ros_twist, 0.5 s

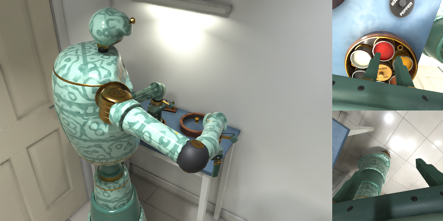R 386 -277 224, 0 0 -100, 0 -100 0, 110. L 299 243 94, 0 1 -100, -81 -59 -1, 29. Base. Camera -41 -1045 1051, 24 80 -55, 96 -28 3

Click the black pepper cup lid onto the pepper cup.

right_twist: {linear: {x: 0.000, y: 0.000, z: 0.000}, angular: {x: 0.00, y: 0.00, z: 0.00}}
right_gripper: {position: 0.110}
left_twist: {linear: {x: 0.083, y: -0.130, z: -0.022}, angular: {x: -0.01, y: 0.00, z: -0.61}}
left_gripper: {position: 0.029}
cmd_vel: {linear: {x: 0.000, y: 0.000}, angular: {z: 0.000}}
